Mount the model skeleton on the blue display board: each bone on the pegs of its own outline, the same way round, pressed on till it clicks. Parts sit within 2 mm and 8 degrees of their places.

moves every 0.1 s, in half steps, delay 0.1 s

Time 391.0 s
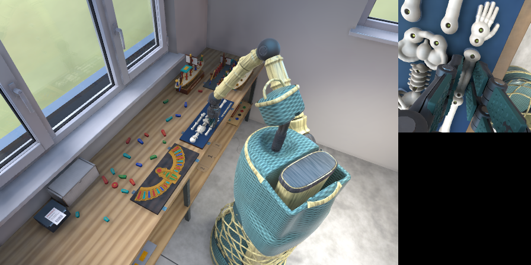C547 R528832577500600500589500455016e590673554

hold
hold
hold
R500500500500500500510
R500500500500500500505
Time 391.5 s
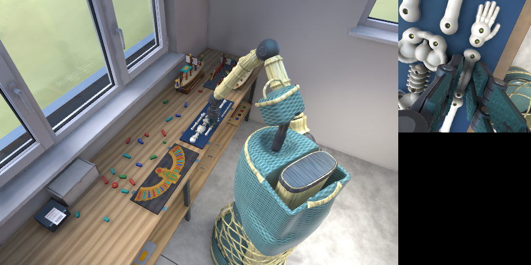C547 R528832577500600500589500455016e589673554

hold
hold
R500488500
R500470500
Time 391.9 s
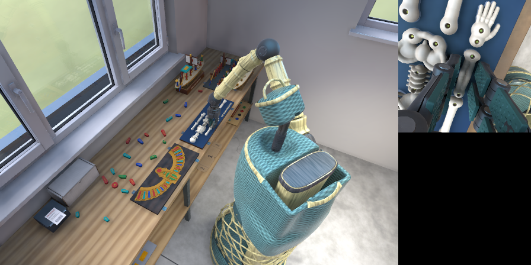C547 R528832577500600500589500455022e589673554

R500464500e527484497
R501478503e520492503
Re508500503
R499500502
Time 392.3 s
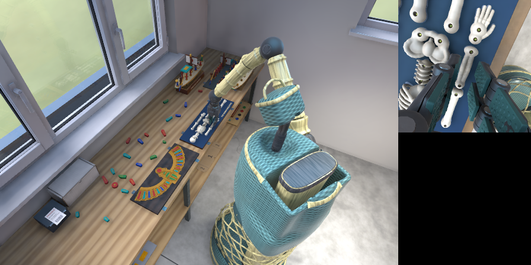C547 R528826577500600500589500455022e594670553

hold
hold
R500500500500500500478
hold
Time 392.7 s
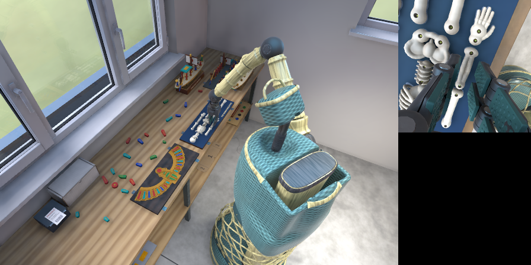C547 R528826578500600500589500455022e594671553

hold
hold
R500506500
R500518500
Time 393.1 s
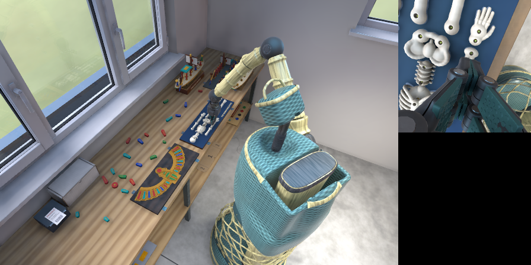C547 R528826578500600500589500455000e594671553

R501530498
R500534500
R500532500
R500540500
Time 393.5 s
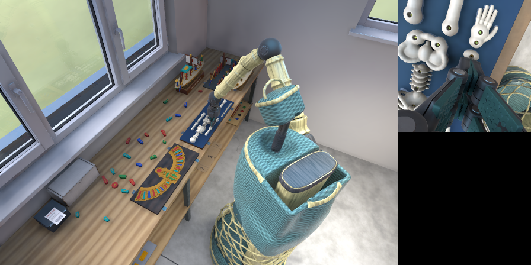C547 R528830578500600500589500455000e591673554

R500546500
hold
hold
R500514500
R501482498e513486492
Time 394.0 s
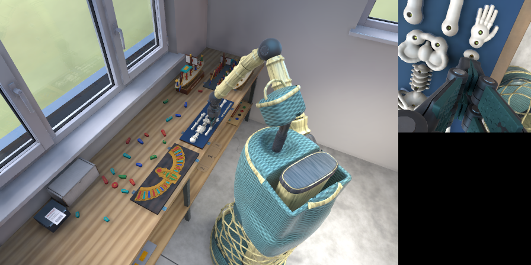C547 R528830578499600500589501455000e591673555

R501454496e528472487
R503430491500500500540
R513422475500502500540
R521420459500500500540
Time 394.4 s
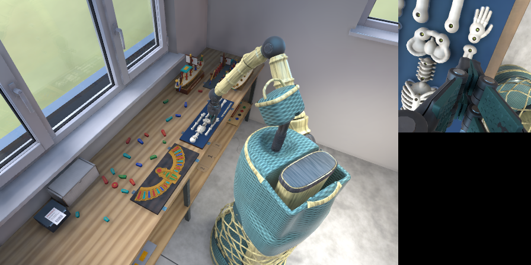C547 R529822577500600500589500455000e597668552

R526418445500500500540e559444449
R527418442500500500540
R526420444498500499540
R524422445498500499540
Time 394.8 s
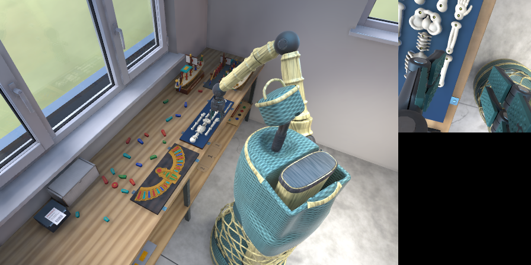C547 R534805566499600501589501455066e608656540

R521430448498500499522e558464455
R519440454e553472464
R515456469e539480474
R509472480e525488483
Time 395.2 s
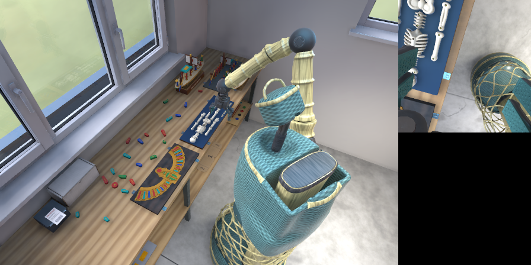C547 R538789555499600500589501455112e621647529

R504486489e513496494
R501496496e504500501
Re499502502
hold
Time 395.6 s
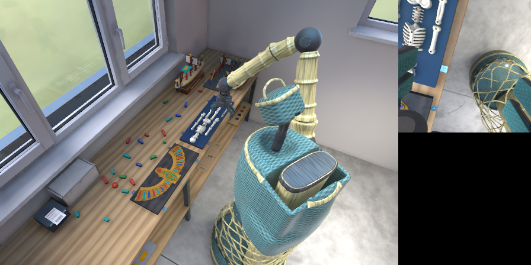C547 R540785552499600500589501455112e624645526

hold
hold
hold
hold
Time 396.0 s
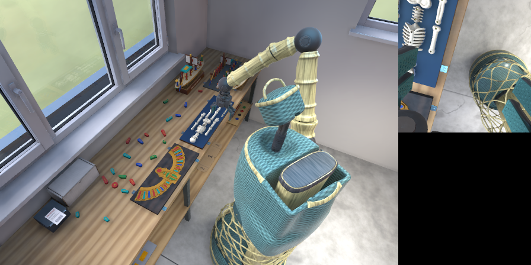C547 R540785553500600500589500455112e624645526

hold
hold
hold
hold
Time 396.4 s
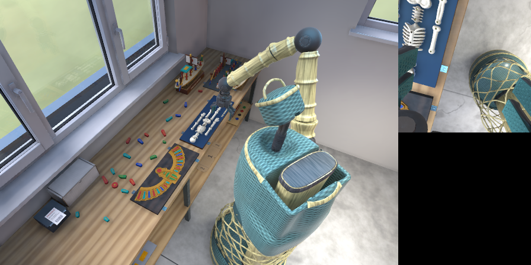C547 R540785553500600500589500455112e624645527

done
